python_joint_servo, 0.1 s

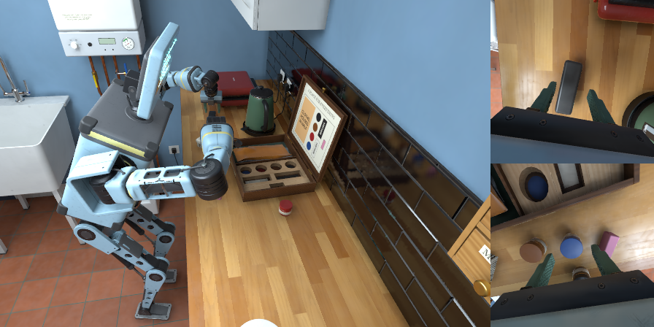R joints 131 15 -91 110 -77 88 -94, 391 1 82, 1 0 -100, 14 -99 0, 70. L joints 140 97 -99 126 -99 109 -65, 336 518 76, 1 27 -96, 100 -2 0, 59. Torso joints 397. Base. Camera 457 -986 885, 4 79 -62, 100 -2 3
right.servo_j([2.288, 0.261, -1.589, 1.920, -1.346, 1.530, -1.633])
right.gripper.move(0.070)
left.servo_j([2.440, 1.684, -1.733, 2.195, -1.729, 1.901, -1.132])
left.gripper.move(0.059)
torso.move(0.397)
base.move(0.000, 0.000, 0.000)

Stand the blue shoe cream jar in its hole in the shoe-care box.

right.servo_j([2.276, 0.260, -1.598, 1.924, -1.361, 1.521, -1.630])
left.servo_j([2.440, 1.684, -1.733, 2.195, -1.729, 1.900, -1.132])
